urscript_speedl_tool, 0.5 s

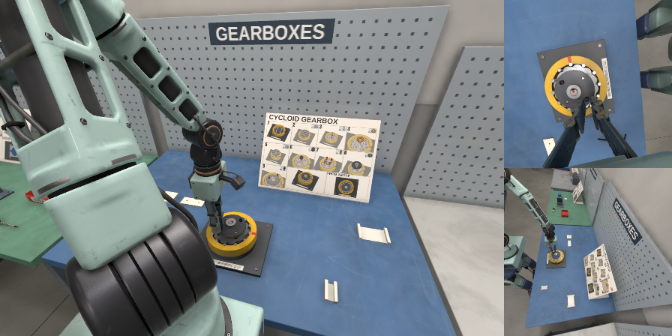R -114 483 464, 0 100 0, -18 0 -98, 14. Base. Camera 584, -2 54 84, 100 3 0

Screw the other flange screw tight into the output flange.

speedl(in_tool([0.007, 0.012, 0.000, 0.00, 0.00, -2.15]), a=5)
rq_move(230)
set_base([0.000, 0.000, 0.000])
